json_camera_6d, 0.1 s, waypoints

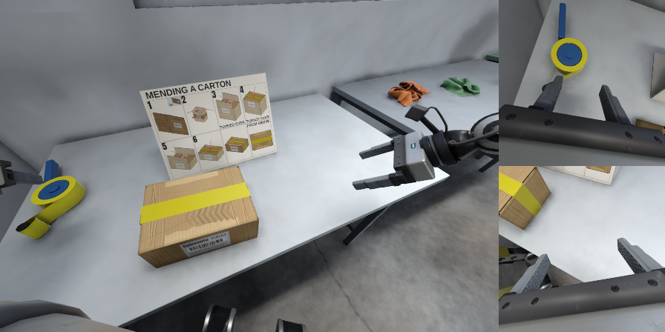R 284 6 444, -58 28 77, 50 -62 60, 110. L -510 41 385, -26 15 95, 91 -30 30, 60. Base. Head 10 46. Camera 490, 0 -70 -72
{"right": {"position": [0.284, 0.006, 0.444], "rotation": [-0.644, -0.734, -0.218, 0.504, -0.621, 0.600], "gripper": 0.110}, "left": {"position": [-0.510, 0.041, 0.385], "rotation": [-0.333, -0.941, 0.060, 0.906, -0.301, 0.296], "gripper": 0.060}, "base": [0.000, 0.000, 0.000], "head": [0.178, 0.798]}

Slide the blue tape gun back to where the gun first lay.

{"done": true}
